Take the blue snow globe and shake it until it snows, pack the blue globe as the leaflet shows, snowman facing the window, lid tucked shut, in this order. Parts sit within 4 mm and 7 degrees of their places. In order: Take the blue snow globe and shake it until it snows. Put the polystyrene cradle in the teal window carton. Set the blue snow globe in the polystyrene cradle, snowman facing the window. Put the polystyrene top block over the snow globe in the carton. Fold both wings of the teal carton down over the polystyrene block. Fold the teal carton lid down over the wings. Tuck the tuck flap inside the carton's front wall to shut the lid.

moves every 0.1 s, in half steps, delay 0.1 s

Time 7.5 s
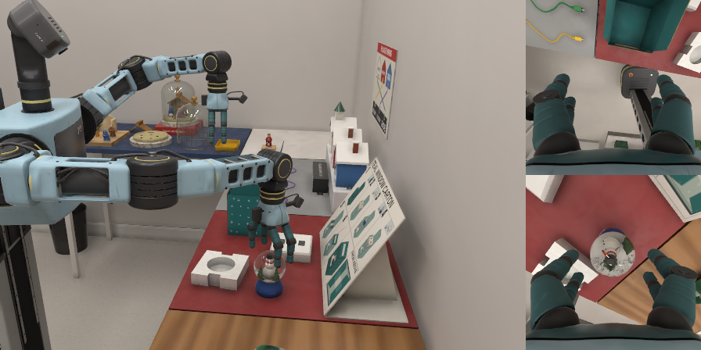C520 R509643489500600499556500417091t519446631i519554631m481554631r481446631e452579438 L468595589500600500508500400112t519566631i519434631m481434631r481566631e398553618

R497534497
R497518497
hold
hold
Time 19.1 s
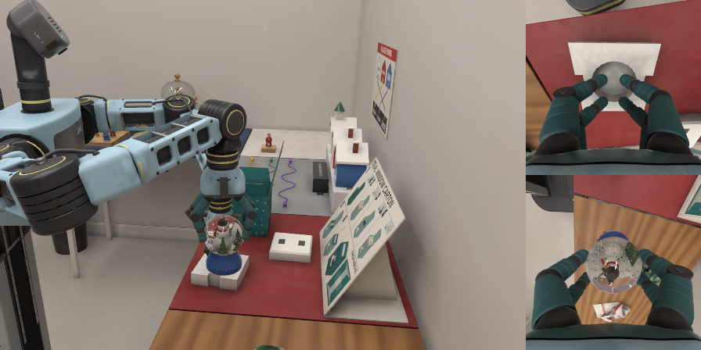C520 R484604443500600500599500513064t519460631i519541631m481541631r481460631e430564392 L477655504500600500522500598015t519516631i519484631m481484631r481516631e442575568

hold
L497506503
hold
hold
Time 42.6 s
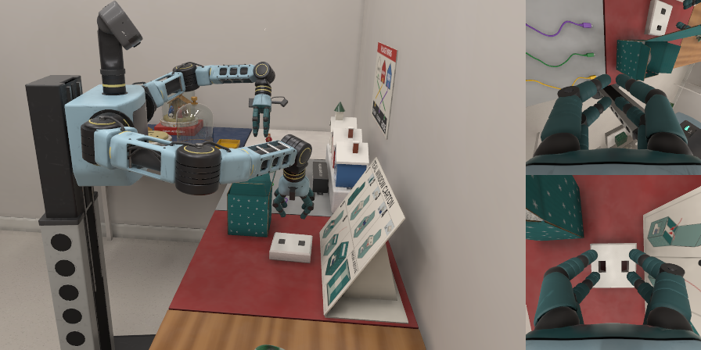C520 R526642541506592539599500485041t518472631i519529631m481528631r481472631e469582466 L501604633495587451492450414005t519511631i519489631m481490631r481510631e429564678

R496562499
R496532499
hold
hold
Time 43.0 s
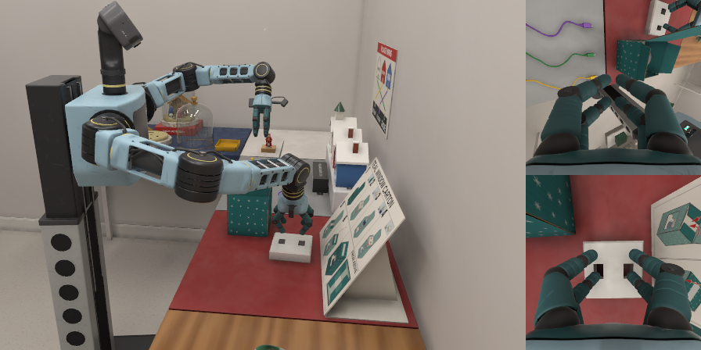C520 R526650541506592539599500485041t518472631i519529631m481528631r481472631e469585467 L501604634495587450492450414005t519511631i519489631m481490631r481510631e429564678

hold
hold
R498520499
R497540501
R497552501
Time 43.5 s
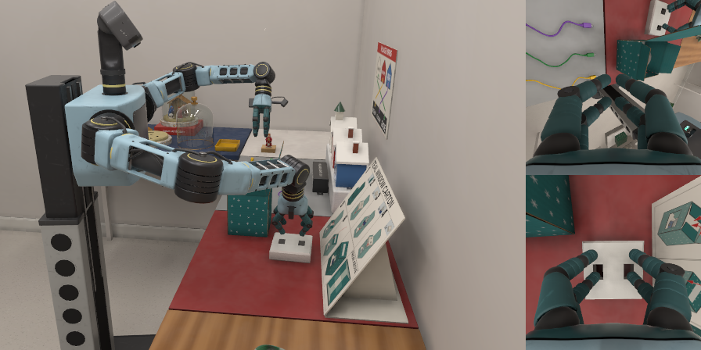C520 R526652541506592538599500485041t518472631i519529631m481528631r481472631e469586467 L501604634495587450492450414005t519511631i519489631m481490631r481510631e429564678

R498548499
R498532499
hold
hold
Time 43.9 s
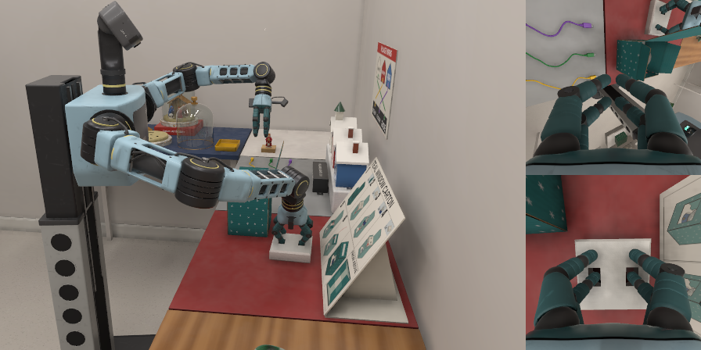C520 R526659541506592539599500485041t518472631i519529631m481528631r481472631e469589468 L501604634495587450492450414005t519511631i519489631m481490631r481510631e429564678

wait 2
Rt500502500i500496499m500496499r500504499
Rt500507499i500489498m500489498r500511498
Rt500512497i500481495m500481495r500519495
Rt500512496i500481494m500479493r500521493
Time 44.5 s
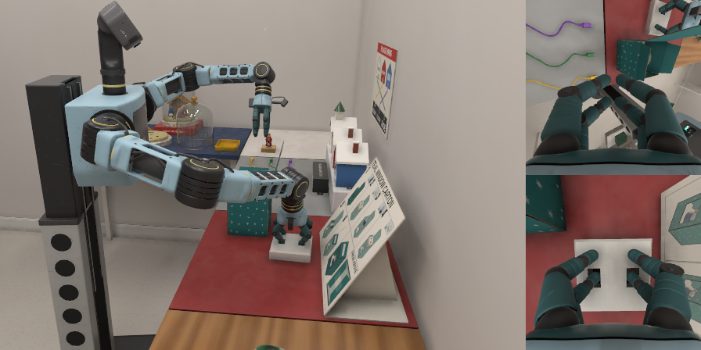C520 R526659541506592539599500485030t518476630i519523630m481526631r481474631e469589468 L501604634495587450492450414005t519511631i519489631m481490631r481510631e429564678

Rt500496501i500506501m500501500r500499500 L509498486
L530496462
R497484497t500492503i500514504 L554496434
R495458496500504500500m500499500 L575494410
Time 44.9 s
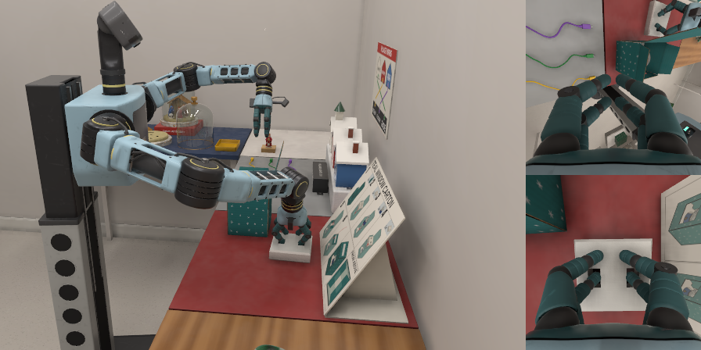C520 R526659542506592538599500485029t518476630i519521630m481527631r481473631e469589468 L504604631495587450492450414005t519511631i519489631m481490631r481510631e434563675

R482420492500522500500r500501500 L583494400
R461388484500548500500 L581492401e591482419
R442364478500572500500m500498500r500502500 L568494413499500497500
R428354475502586501500 L554494430
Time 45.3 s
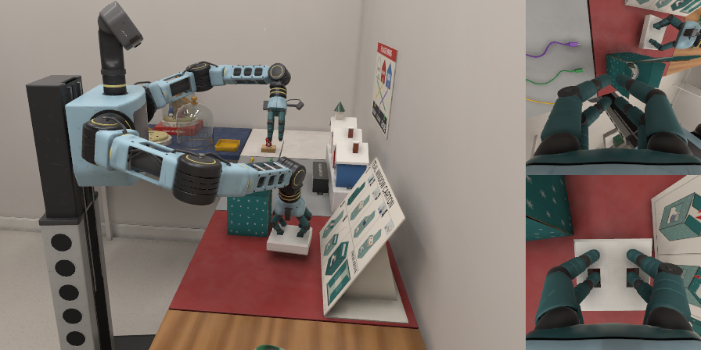C520 R523646540512592537596499470035t518474631i519526631m481527631r481473631e465581461 L517603616494587451492450414005t519511631i519489631m481490631r481510631e447560663

R424350474502594501500 L538496452499500497500
R424350476501596503500m500498500e466428463 L522498474
R426350477499596502500r500502500
R426352477499596502500m500497500r500503500 L501498496
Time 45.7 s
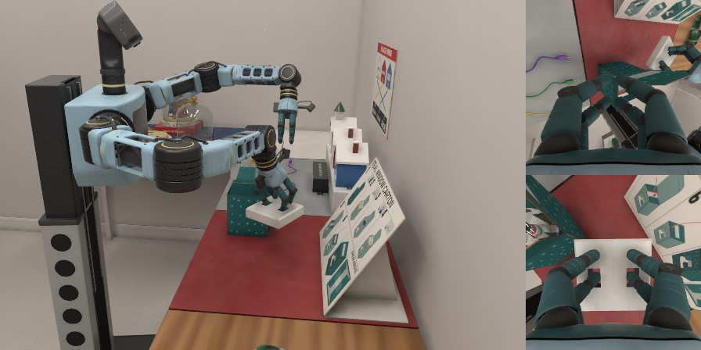C520 R512622536529592527569500428035t518474631i519526631m481527631r481473631e459570453 L523603608494587450491450414005t519511631i519489631m481490631r481510631e453560657

R426352477499596502500
R426350475499596502500
R431370497499590502500
R441406535497582501500
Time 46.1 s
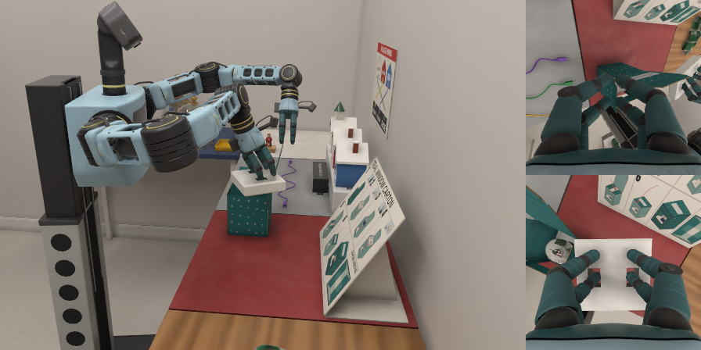C520 R501599532539592510523501403035t518474631i519526631m481526632r481474631e458559455 L523602608495586450491450414005t519511631i519489631m481490631r481510631e453560657

R460460579497562501500m500497499r500503500e552436609
R482514614497538501500e560458626
R499552633
R507574640m500497499r500504499
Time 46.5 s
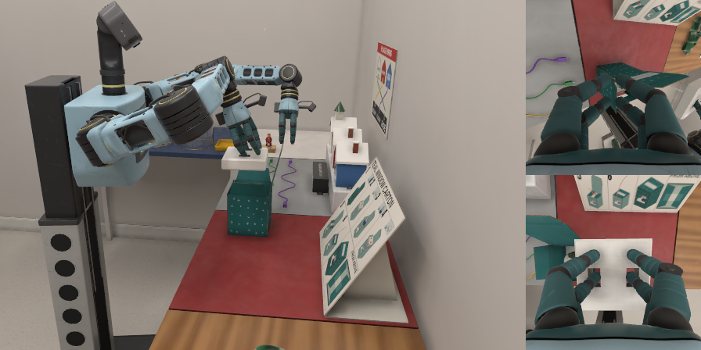C520 R495593543539592496490499400035t518474631i519526631m481526631r481474632e467550473 L523603608495586450491450414005t519511631i519489631m481490631r481510631e453560657

R510578639
R508576632
R507566616m500496499
R504556594r500504499
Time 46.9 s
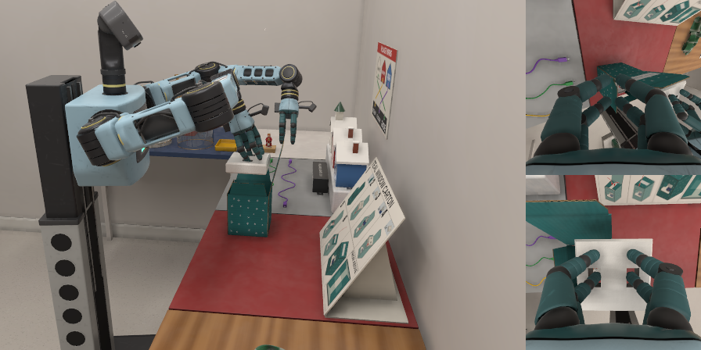C520 R497605565538592494489498401035t518474631i519526631m481526631r481474632e473553494 L523603608495586450491450414005t519511631i519489631m481490631r481510631e452560657

R503538565
R501522534
hold
Rr500504498
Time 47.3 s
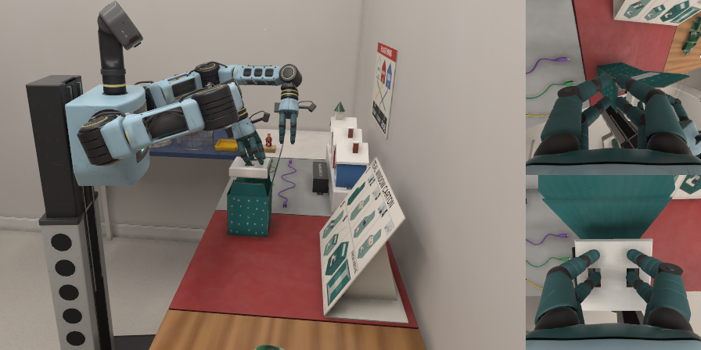C520 R498611576539592495489499401035t518474631i519526631m481526631r481474631e474556502 L523603608495586450491450414005t519511631i519489631m481490631r481510631e452560657

hold
hold
hold
Rm500495499
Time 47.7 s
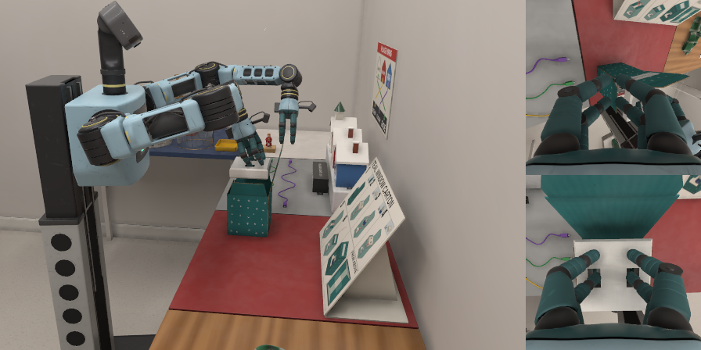C520 R498611576539592495489499401035t518474631i519526631m481526631r481474631e474556502 L523603608495586450491450414005t519511631i519489631m481490631r481510631e452560657

L498500499
Rr500504500
hold
hold
L496498499
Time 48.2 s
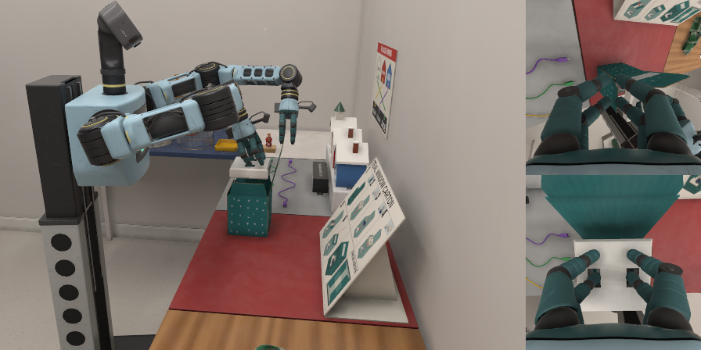C520 R498611576539592495489500401035t518474631i519526631m481526631r481474631e474556502 L523603608495586450491450414005t519511631i519489631m481490631r481510631e452560657

R498504499
R498520499
R496538499r500505499
R497552497
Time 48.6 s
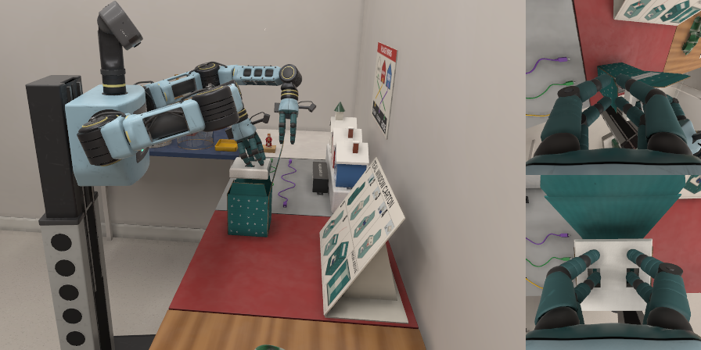C520 R498613576539592495489499401035t518474631i519526631m481526631r481474631e475557503 L523603608495586450491450414005t519511631i519489631m481490631r481510631e452560657

R497558497
R497562497
R498560499
R498558499
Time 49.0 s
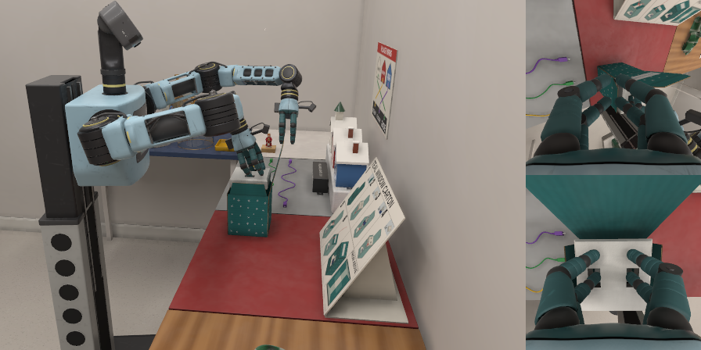C520 R498622576539592495489499401035t518474631i519526631m481526631r481474631e476561503 L523603608495586450491450414005t519511631i519489631m481490631r481510631e452560657

R499554497m500495499
R497546497
R497534497
R496520499
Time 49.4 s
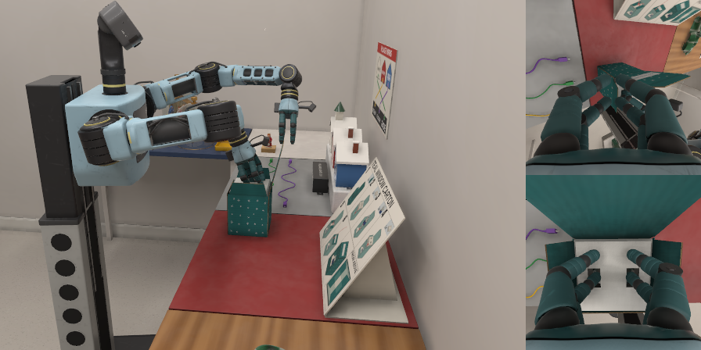C520 R498631576539592495489499401035t518474631i519526631m481526631r481474631e476565504 L523603608495586450491450414005t519511631i519489631m481490631r481510631e452560657

Rr500506499
R499502497m500494500
hold
hold
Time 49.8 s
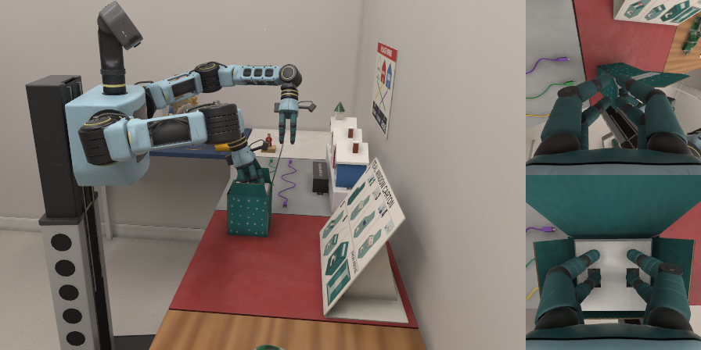C520 R498633576539592495489500401035t518474631i519526631m481526631r481474631e476566504 L523603608495586450491450414005t519511631i519489631m481490631r481510631e452560657

Rm500494499
Rt500498500i500502500m500496499r500503499
Rt500496500i500504500m500499498r500501499
Ri500503500r500500499
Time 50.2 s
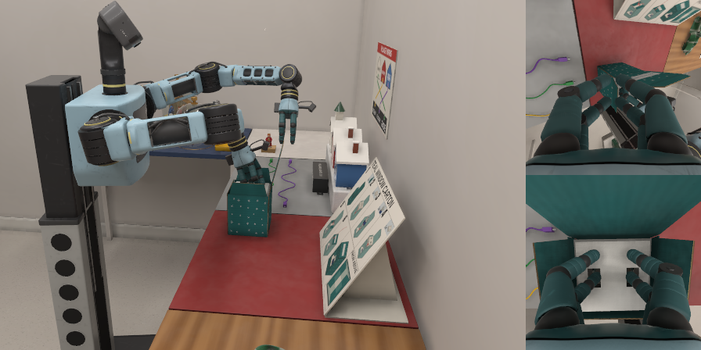C520 R498633576539592495489500401037t518474631i519526631m481526632r481474631e476566504 L523603608495586450491450414005t519511631i519489631m481490631r481510631e452560657

Rm500500498
Rm500500499r500500499 L499498497
Rm500501500r500499500 L512506483
R499494497 L534518463
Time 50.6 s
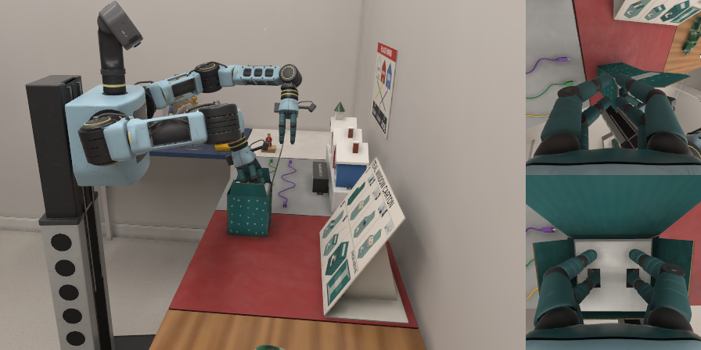C520 R498633576539592495489500401042t518471631i519529631m481527630r481473630e476566504 L523603608495586450491450414005t519511631i519489631m481490631r481510631e453560657

R499488497m500501501 L546528440
R499482497m500502501r500499501 L546532421
R492466497499500496500 L530526407
R485446499498500487500r500499500 L510522398501500498500e530506443
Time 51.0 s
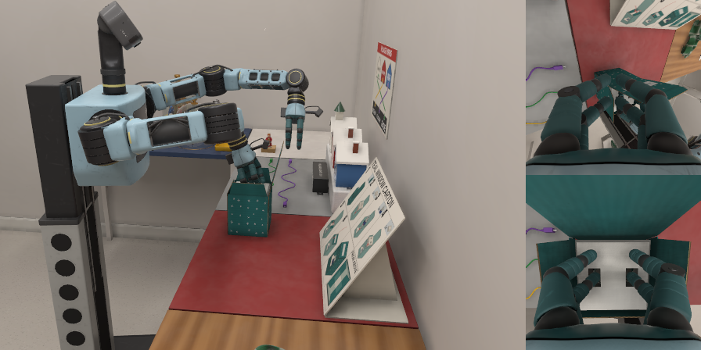C520 R498631576539592495489499401042t518471631i519529631m481528631r481472631e476564504 L530607599494586450491450414005t519511631i519489631m481490631r481510631e460563646

R468432502498500468500r500499500 L494514401e519500458
R453432503496500450500 L489512409e515498463
R446442503495500441500 L489506435
R451452502495500446500 L492504461
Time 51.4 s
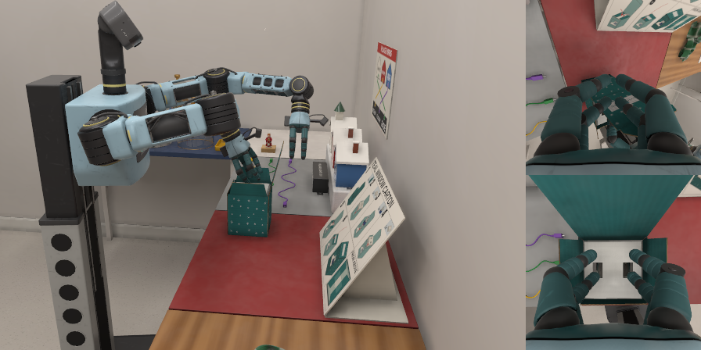C520 R494621577555583494489500401042t518471631i519529631m481529631r481471631e474556507 L530610584494587450491450414005t519511631i519489631m481490631r481510631e462563640

R465468503497500461500
R480482502
hold
hold
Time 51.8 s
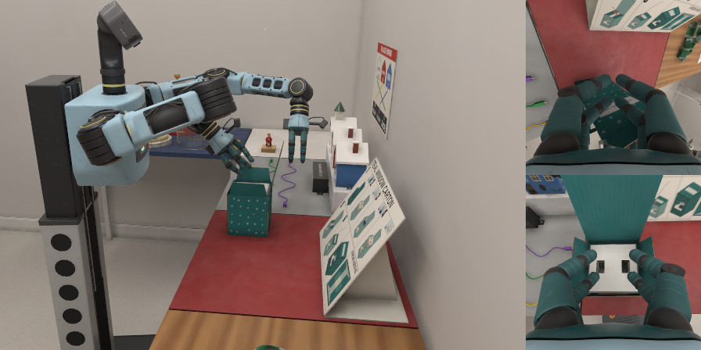C520 R489616577571570493490500401042t518471631i519529631m481529631r481471631e472553512 L530610581495587450491450414005t519511631i519489631m481490631r481510631e463563640

hold
hold
Rt500499500i500502500m500502500r500498500
Rt500486502i500514502m500514502r500486502
Rt500467499i500538498m500537498r500464498
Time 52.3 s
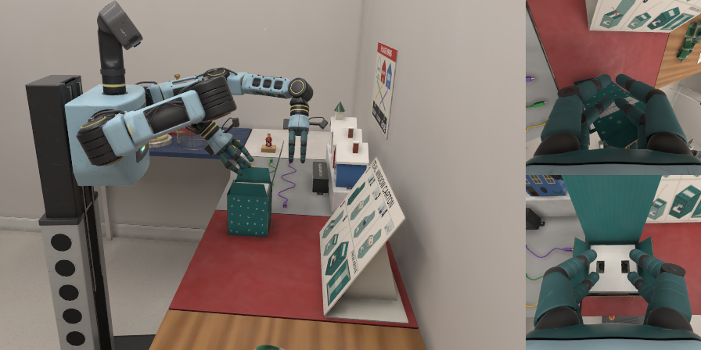C520 R489616577571570493490500401043t518470631i519530631m481530631r481470631e472553512 L530610581495587450491450414005t519511631i519489631m481490631r481510631e463563640

R499498497501500498500t500450489i500555487m500553488r500448489
Rt500451481i500551481m500549482r500451482
Rt500468483i500534482m500535482r500466483
Rt500484489r500481488
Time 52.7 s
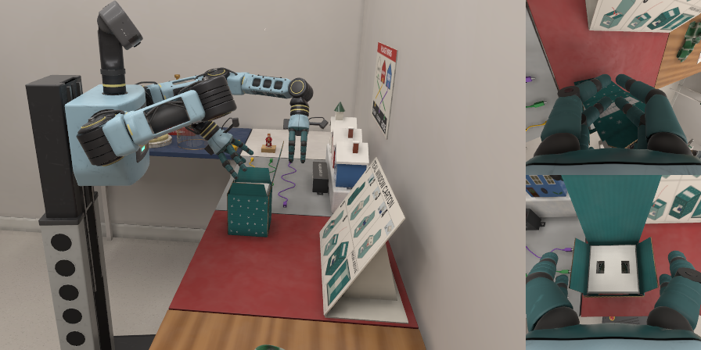C520 R489615577572569493490500401111t518411617i519588618m481586619r481414619e472552512 L530610581495587450491450414005t519511631i519489631m481490631r481510631e463563640

hold
hold
R496518499r500499499
R494538500
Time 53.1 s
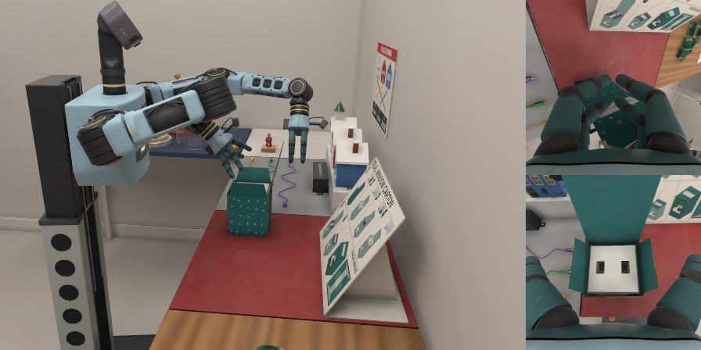C520 R489616577572569493489500401111t518406613i519594613m481594613r481406613e472553513 L530610581495587450491450414005t519511631i519489631m481490631r481510631e463563640

R492552499
R494550500
R494536498
R496520499
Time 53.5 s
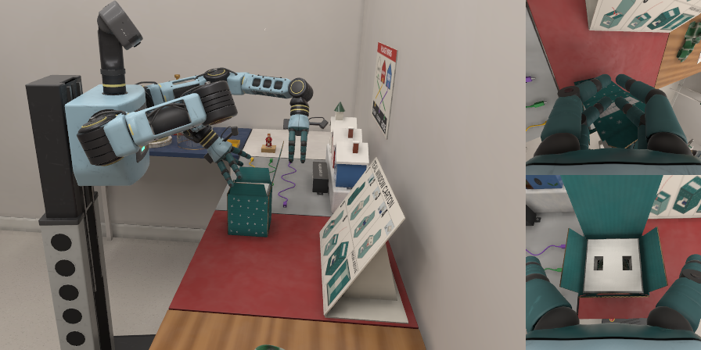C520 R488624577572569493489500401111t518405613i519594613m481594613r481405613e473556515 L530610581495587450491450414005t519511631i519489631m481490631r481510631e463563640

hold
hold
hold
Rt500507505i500494505m500493505r500507505
Rt500513509i500487509m500487509r500514509
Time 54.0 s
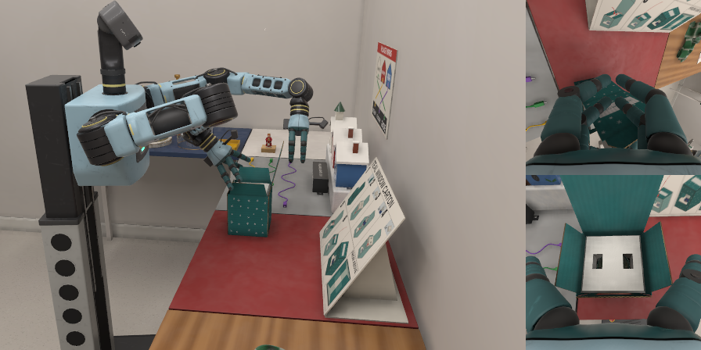C520 R488625577572569493490500401111t518407614i519593614m481593614r481407614e473557515 L530610581495587450491450414005t519511631i519489631m481490631r481510631e463563640

Rt500513508m500488507
Rt500513508i500489506m500490506r500511506
Rt500511507i500490506m500505496r500496497
Rt500512508i500491506
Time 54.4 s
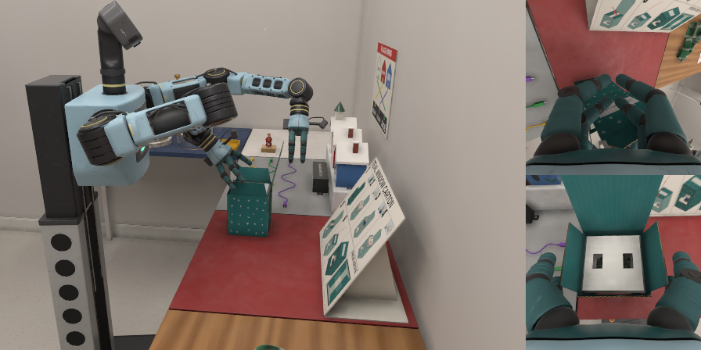C520 R488625577572569493490500401111t518422624i519581622m481582621r481419621e473557515 L530610581495587450491450414005t519511631i519489631m481490631r481510631e463563640

Rt500512506i500487508
Rt500512504i500487506
Rt500512502i500486504
Rt500512501i500487502
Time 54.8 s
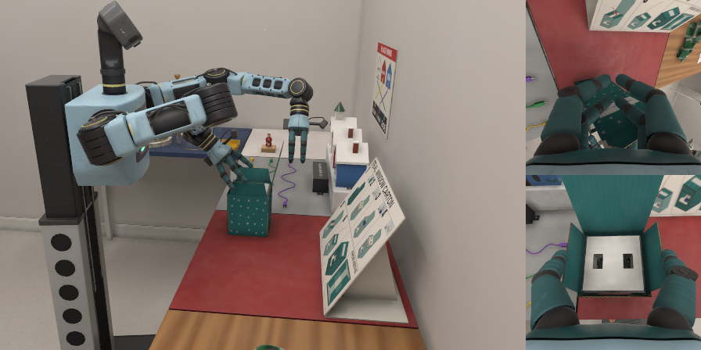C520 R488625577572569493490501401111t518435630i519569629m481588618r481413618e473557515 L530610581495587450491450414005t519511631i519489631m481490631r481510631e463563640

Rt500513500i500489501
Rt500513500i500485501
Rt500513500i500486501
Rt500507501i500486501
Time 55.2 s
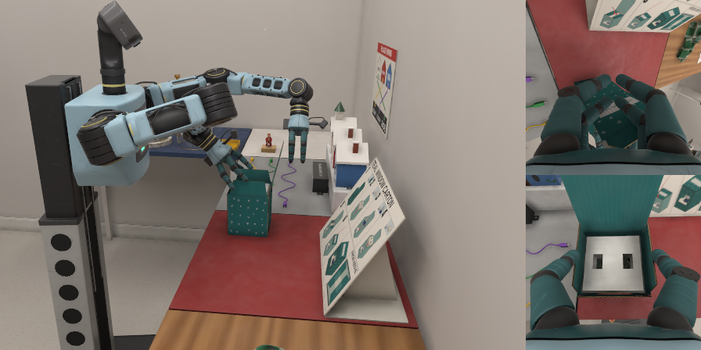C520 R488625577572569493489500401090t519450631i519556630m481588618r481413618e473557515 L530610581495587450491450414005t519511631i519489631m481490631r481510631e463563640

Rt500500501i500487500
Rt500510500i500486501m500489507r500512507
Rt500521498i500474499m500475513r500525513
Rt500529496i500463495m500463516r500537515
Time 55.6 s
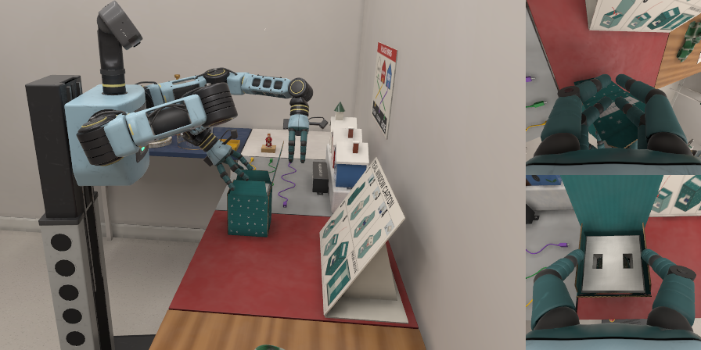C520 R488625577572569493490500401063t519461631i519540631m481579623r481422624e473557515 L530610581495587450491450414005t519511631i519489631m481490631r481510631e463563640

Rm500468511r500532510
Rt500527491i500466485m500452506r500548506
Rt500480503i500525503m500476499r500523499
Rm500480496r500518496
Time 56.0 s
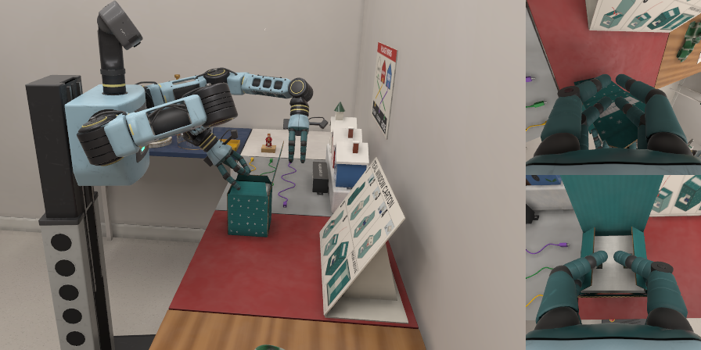C520 R488625577572569493490500401004t519486626i519507625m481540635r481461635e473557515 L530610581495587450491450414005t519511631i519489631m481490631r481510631e463563640

Rm500493493r500506493
Ri500516501m500496495r500503495
Rm500498497r500501497
Rm500500499r500500499
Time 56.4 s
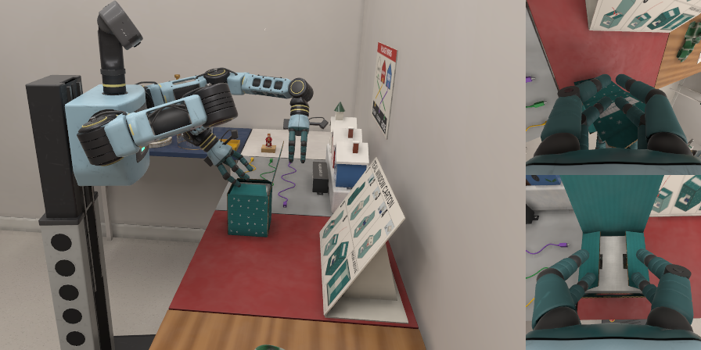C520 R488625577572569493489500401064t519460631i519540631m481535628r481465628e473557515 L530610581495587450491450414005t519511631i519489631m481490631r481510631e463563640

Rm500501500r500499500 L494498498
Rm500502501r500498501 L478496501
Rm500503502r500497502 L459492503
R496500499m500504502r500497502 L440488507
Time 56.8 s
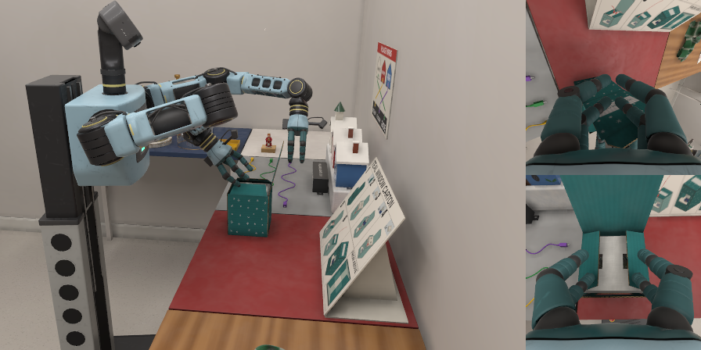C520 R488625577572569493490501401064t519459631i519540631m481537629r481463629e473557515 L528610581495587450491450414005t519511631i519489631m481490631r481510631e461562642

R496502499m500503502r500497502 L430486506
R496504499m500503502 L428488507
R496506499r500498502 L428490505
R496508499 L428498505e464488549
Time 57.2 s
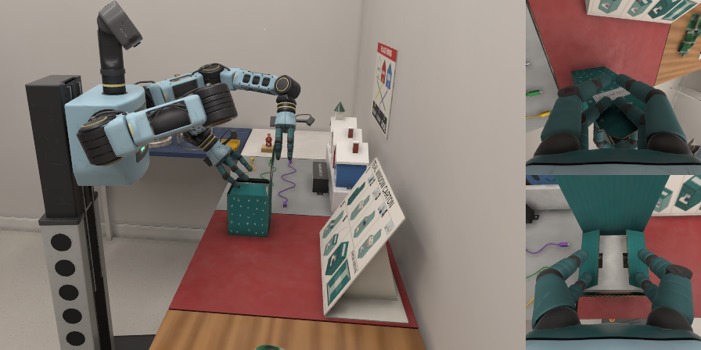C520 R488625577572569493490501401064t519459631i519540631m481541631r481460631e473557515 L517608583496587450491450414005t519511631i519489631m481490631r481510631e456560652

R494510500 L428504505e463490546
R494510500 L428514505
R494510500 L431520504
R494510500 L437524504
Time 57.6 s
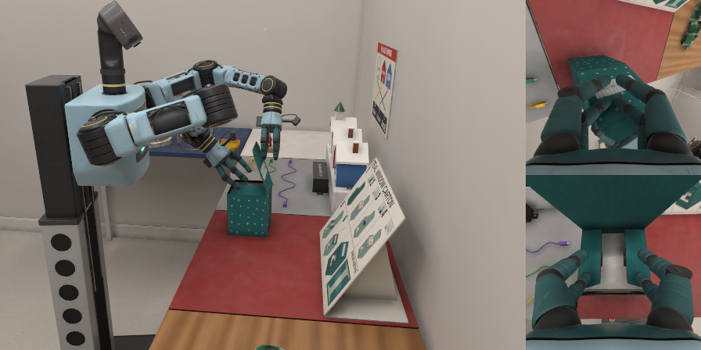C520 R487626577572569493490500401064t519459631i519540631m481541631r481459632e473558516 L506610584496587450491450414005t519511631i519489631m481489631r481510631e450559660

R494510498r500501500 L444526504
L461520502
Rm500499500r500501499
hold
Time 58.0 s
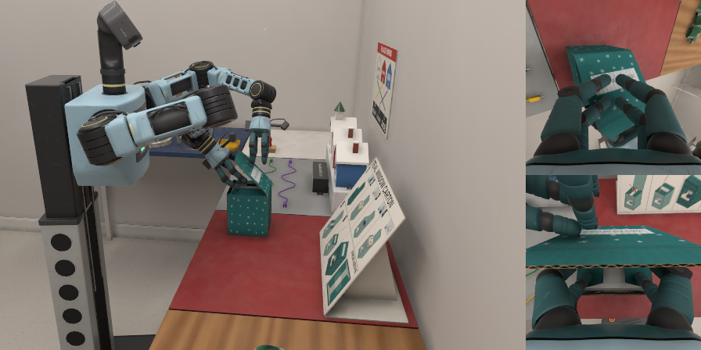C520 R487627578572569493489501401064t519459631i519540631m481541631r481459632e473558517 L499613584495587450491450414005t519511631i519489631m481490631r481510631e447560664

hold
hold
hold
R474492502500500506500t500498500i500502500m500501500r500499500
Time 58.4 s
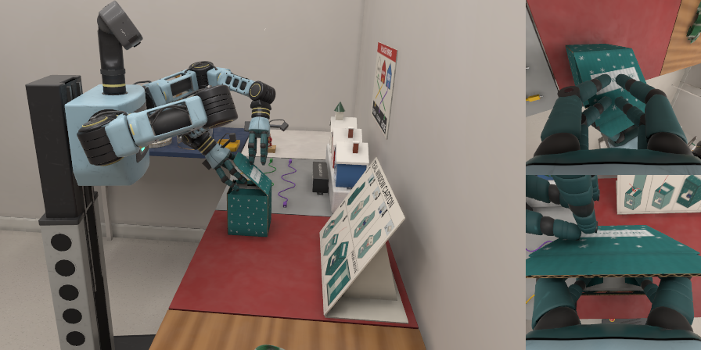C520 R487627578572569493489501401064t519459631i519540631m481541631r481459631e473558517 L499613584495587450491450414005t519511631i519489631m481490631r481510631e446560664

R453484503501500515500
R439484505501500528500m500502500
R440490503503500539500
R444496502503500546500m500501500 Lm500499500
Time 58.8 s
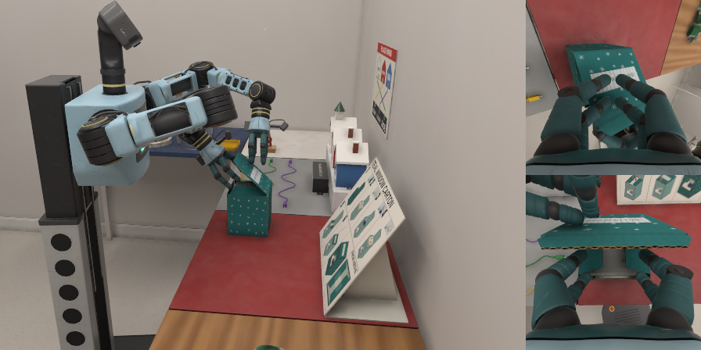C520 R479626578563577493490500401068t519458631i519542631m481542631r481458631e473559516 L499613584495586450491450414005t519511631i519489631m481490631r481510631e446560664

R446498503504500550500 L497502497
R448498503506500551500 L498518495
R448496503506500551500 L500536494m500499500
R453496503506500551500 L505550491
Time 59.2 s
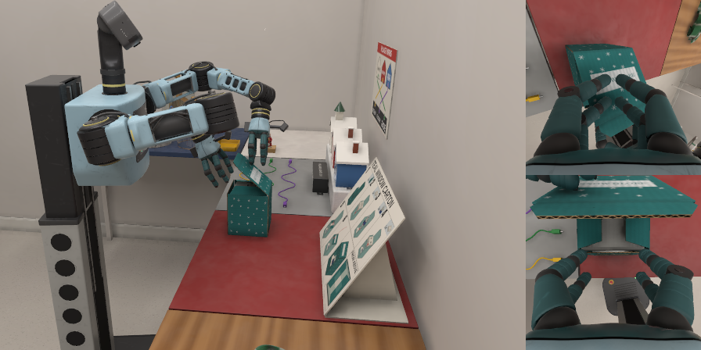C520 R470626579540592496490500401068t519458631i519542631m481542631r481458631e475562511 L499616584495586450491450414005t519511631i519489631m481490631r481510631e447561664

R457496502505500553500 L510554491
R477496500505500553500 L517554489e521516482
R499496497506500551500 L521552488m500497501
R514498496505500546500 L524546487501498504500
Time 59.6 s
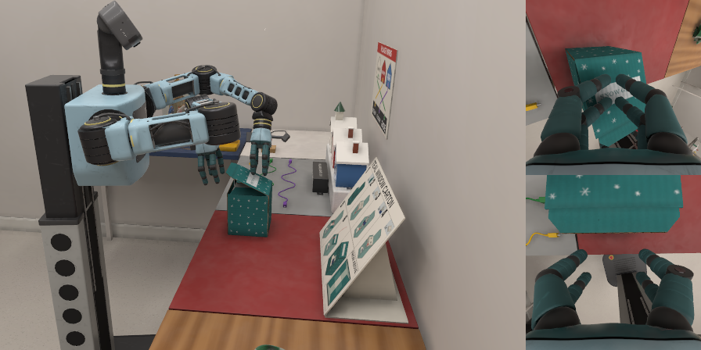C520 R465626580512599498490500401068t519458631i519542631m481542631r481458631e477568507 L502624583494586450491450414005t519511631i519489631m481491630r481510631e450564662

R521498494505500542500 L521540488502498507500
R516500495503500528500 L514528490m500496502
R510498497503500516500
hold
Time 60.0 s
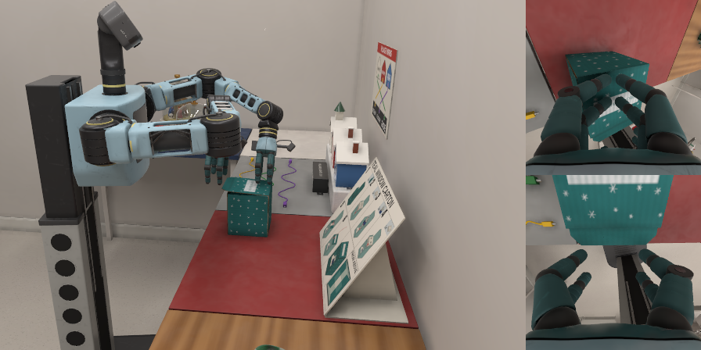C520 R467626579494600501490500401068t519458631i519542631m481542631r481458631e477572503 L505629581492587451493450414004t519511631i519491630m481490631r481510631e453566659

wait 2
Li500498502m500496502
Li500497502
R499502497
R503512497 Li500496502
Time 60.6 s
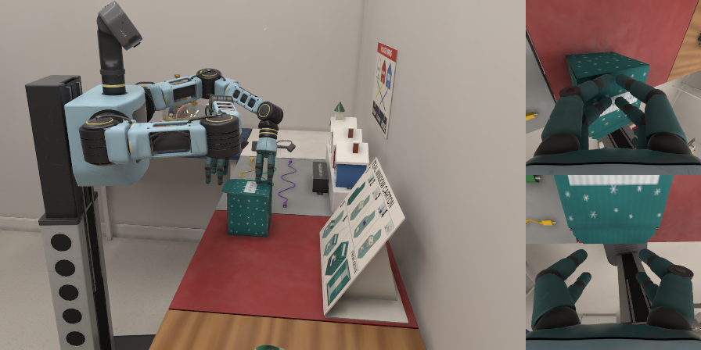C520 R467625580493600501490500401068t519458631i519542631m481542631r481458631e477573503 L505629581492587451493450414003t519511631i519491630m481490631r481510631e453566658

R508522496 L499502497m500495502
R508528496 Li500495502
R506528496
R501526498 L499502497499500502500
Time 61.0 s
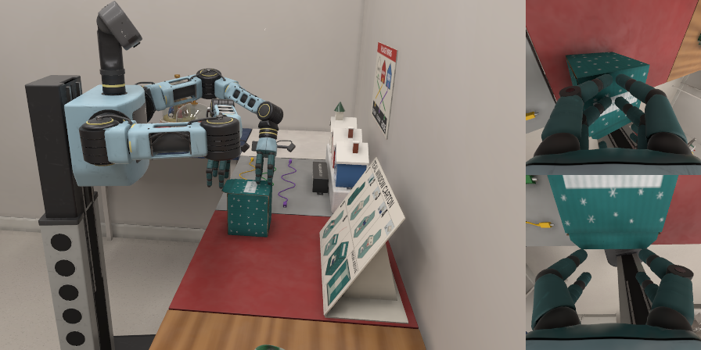C520 R469629579493600501490500401068t519458631i519542631m481542631r481458631e477574502 L505629581492587451493450414003t519511631i519491631m481490631r481510631e453566658

R496522499 L499502497501500504500i500495502
R496522499 L501502498500500506500i500494502
R497524497500500500500 L501502498501502511500
R501522498501500498500 L501502498502500513500m500495501
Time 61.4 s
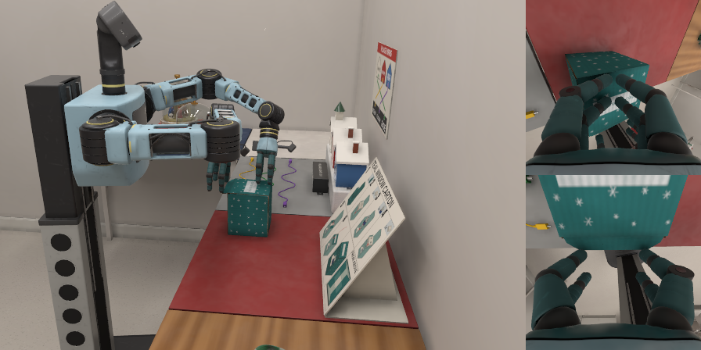C520 R468633579493600501490500401069t519457631i519542631m481542631r481458631e477576503 L505629581490586451494450414003t519511631i519491631m481489631r481510631e454566658

R503516497499500496500 L501502498502500518500
R505512498499500491500t500501500 L503500497502500520500i500493502
R505506498498500487500 L503500497503500522500
R507502498500500483500 L503500497503500522500i500492503
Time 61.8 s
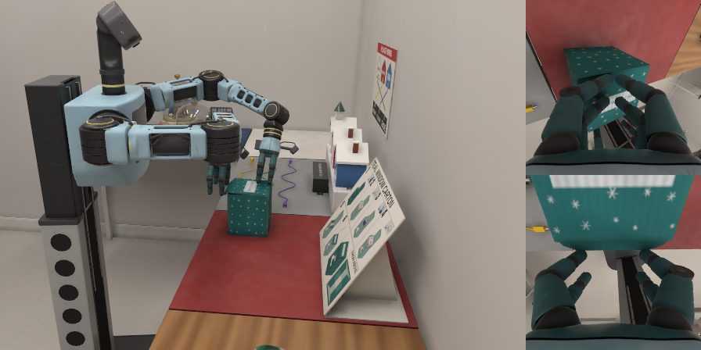C520 R469635579497600500490500401068t519458631i519542631m481542631r481458631e477576503 L505629581481585451500450413003t519511631i519492630m481486632r481510631e456567654

R507496498500500483500 L503500497501500522500i500491503m500501500
R507490498498500480500 L501500496502500518500m500503499
R505486498498500480500 L499500497501500515500i500490503m500504499
R505484498498500480500 L497502497502500513500i500490504
